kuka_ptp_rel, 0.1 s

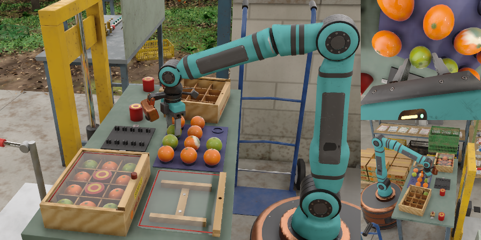R joints 1 -1 113 0 68 -45, 620 -6 848, 0 0 -100, -70 72 0, 55. Base. Camera 225 1265 1570, 25 -85 -46, -96 -27 -2

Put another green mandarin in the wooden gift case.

PTP_REL {A1 -0.03, A2 -0.28, A3 -1.14, A4 0.00, A5 1.47, A6 0.03}
GRIP(51.7)
